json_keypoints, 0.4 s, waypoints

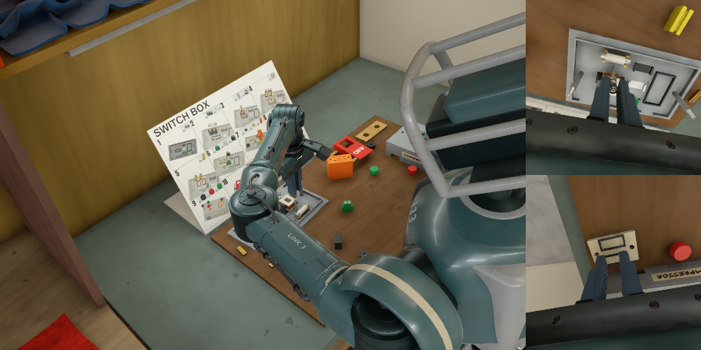R 297 -357 58, 0 0 -100, 99 10 0, 17. L 525 -61 100, 0 0 -100, -9 100 0, 10. Base. Camera -182 577 957, 61 -47 -64, -68 -72 -12
{"right": {"points": [297.1, -357.1, 178.2, 278.3, -358.8, 58.2, 315.1, -355.1, 58.1]}, "left": {"points": [524.3, -61.2, 219.9, 523.3, -46.0, 99.9, 526.1, -76.2, 99.9]}, "base": [0.0, 0.0, 0.000]}

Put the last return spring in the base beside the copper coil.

{"right": {"points": [298.5, -358.0, 168.6, 252.9, -362.0, 48.8, 343.0, -353.6, 48.4]}, "left": {"points": [523.9, -60.1, 199.2, 523.0, -45.9, 79.2, 525.6, -74.1, 79.2]}, "base": [0.3, 0.4, 0.000]}
